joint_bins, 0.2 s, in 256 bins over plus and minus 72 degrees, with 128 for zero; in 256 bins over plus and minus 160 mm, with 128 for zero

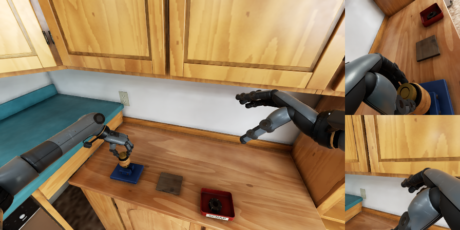R joints 31 58 -2 128 -108 56 -124, 479 -45 514, 19 75 -64, 92 9 38, 96, tips 17 -13 122, 29 106 123, 6 107 125, -18 107 121. L joints 15 66 -13 87 98 -69 -58, 542 422 153, 1 0 -100, -51 86 -1, 30, tips 20 -23 124, 26 -69 125, 6 -70 125, -14 -43 56. Torso joints 690. Base. Camera 135 28 723, 79 26 -55, 31 -95 0

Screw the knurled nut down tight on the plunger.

128 128 128 128 128 128 128 255 128 128 128 128 128 128 128 128 128 128 128 128 128 128 128 128 128 128 128 40 127 128 127 128 128 128 128 128 128 128 128 128 128 128 128 128
